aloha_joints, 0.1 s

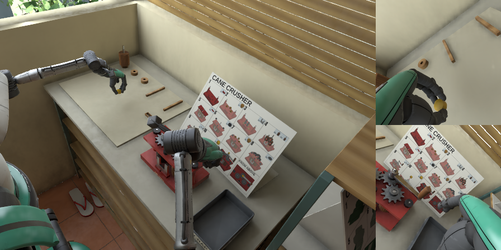R joints 77 57 -47 117 66 -89 39, 511 -197 258, 0 1 -100, 98 18 0, 96, tips 15 -12 123, 23 106 124, 6 106 125, -10 40 66, -21 39 60. L joints 54 62 -41 78 58 -59 20, 610 462 69, -1 0 -100, -98 -18 1, 12, tips 15 -34 124, 24 -60 125, 6 -62 125, -10 -43 56, -22 -42 51. Torso joints 230. Base. Camera 159 -502 846, 51 52 -68, 77 -63 9
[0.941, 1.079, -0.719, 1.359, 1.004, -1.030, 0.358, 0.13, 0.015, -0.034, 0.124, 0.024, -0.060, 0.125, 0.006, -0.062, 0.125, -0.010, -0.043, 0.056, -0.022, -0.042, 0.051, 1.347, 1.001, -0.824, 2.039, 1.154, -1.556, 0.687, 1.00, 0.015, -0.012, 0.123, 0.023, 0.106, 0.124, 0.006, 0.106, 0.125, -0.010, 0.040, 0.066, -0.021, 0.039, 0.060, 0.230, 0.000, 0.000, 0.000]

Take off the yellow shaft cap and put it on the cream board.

[0.924, 1.066, -0.709, 1.224, 1.020, -0.957, 0.280, 0.00, 0.016, -0.050, 0.119, 0.023, -0.053, 0.123, 0.006, -0.053, 0.121, -0.010, -0.043, 0.056, -0.021, -0.041, 0.051, 1.348, 1.001, -0.824, 2.038, 1.154, -1.556, 0.686, 1.00, 0.015, -0.012, 0.123, 0.023, 0.106, 0.124, 0.006, 0.106, 0.125, -0.010, 0.040, 0.066, -0.021, 0.039, 0.060, 0.230, 0.000, 0.000, 0.000]
